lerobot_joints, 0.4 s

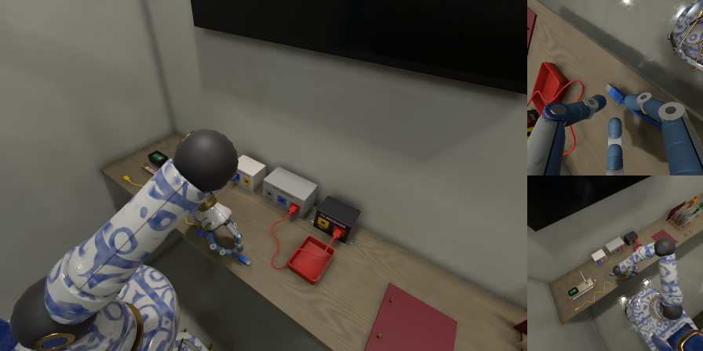R joints 27 51 56 124 103 -82 167, 419 -33 54, 1 -61 -79, -2 79 -61, 27, tips 0 -21 147, 19 11 147, -19 11 147. Torso joints 494. Base. Camera 127 -352 705, 61 45 -65, 62 -79 2
{"j1.pos": 27.4, "j2.pos": 50.8, "j3.pos": 56.3, "j4.pos": 123.5, "j5.pos": 103.4, "j6.pos": -81.6, "j7.pos": 167.3, "grip.pos": 19, "thumb_x.pos": 0.0, "thumb_y.pos": -21.3, "thumb_z.pos": 147.1, "index_x.pos": 19.1, "index_y.pos": 10.7, "index_z.pos": 146.6, "middle_x.pos": -18.9, "middle_y.pos": 10.7, "middle_z.pos": 146.6, "t1.pos": 493.9, "forward.pos": 0.0, "left.pos": 0.0, "turn_left.pos": 0.0}

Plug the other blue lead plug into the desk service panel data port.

{"j1.pos": 28.2, "j2.pos": 54.7, "j3.pos": 52.1, "j4.pos": 123.9, "j5.pos": 97.1, "j6.pos": -79.2, "j7.pos": 168.5, "grip.pos": 19, "thumb_x.pos": 0.0, "thumb_y.pos": -21.4, "thumb_z.pos": 147.1, "index_x.pos": 18.5, "index_y.pos": 10.4, "index_z.pos": 147.2, "middle_x.pos": -19.2, "middle_y.pos": 10.9, "middle_z.pos": 146.7, "t1.pos": 493.8, "forward.pos": 0.0, "left.pos": 0.0, "turn_left.pos": 0.0}
